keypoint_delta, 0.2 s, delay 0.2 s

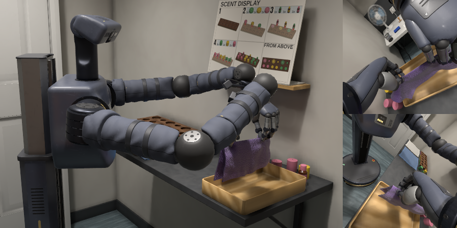R 188 368 1122, 0 100 0, -60 0 80, 0, tips 16 48 120, 18 62 126, 4 60 125, -12 55 122, -28 56 109. L 306 367 1210, 0 100 0, -60 0 80, 0, tips 16 -44 122, 22 -58 126, 3 -55 125, -12 -50 122, -28 -51 109. Base. Camera 1342, 0 24 97, 100 -1 0

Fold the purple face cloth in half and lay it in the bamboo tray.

R478488529499500500499500500t505529481i502474489m501489494r500500500l500500500 L479488529500499500500499500t505463477i497527487m502511494r500499500l500500500 B500500500
